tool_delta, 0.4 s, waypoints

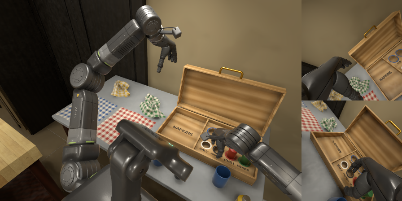R 267 598 437, 1 100 1, 13 -1 99, 51, tips 15 13 124, 24 80 126, 6 80 125, -10 40 66, -22 39 60. L 67 334 678, 0 100 0, -62 0 -79, 96, tips 15 12 123, 21 -106 124, 4 -106 125, -13 -107 122, -28 -104 102. Base. Camera 724, -1 62 79, 100 1 0

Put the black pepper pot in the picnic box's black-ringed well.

R637435507501501473499t500500500i500499500m500499500r500500499l500500500 L500500500500500500500
